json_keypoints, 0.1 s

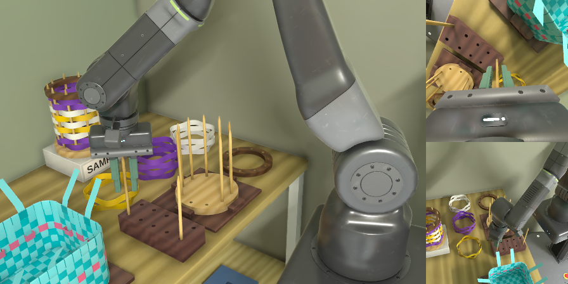R 496 68 110, 3 2 -100, 82 57 4, 20. Camera -23 680 613, 41 -78 -47, -89 -45 -4
{"arm": {"points": [492.5, 65.7, 229.7, 479.7, 56.6, 109.0, 512.5, 79.5, 110.5]}}

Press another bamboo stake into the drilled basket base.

{"arm": {"points": [492.1, 65.1, 229.9, 487.6, 61.8, 109.6, 504.0, 73.3, 110.3]}}
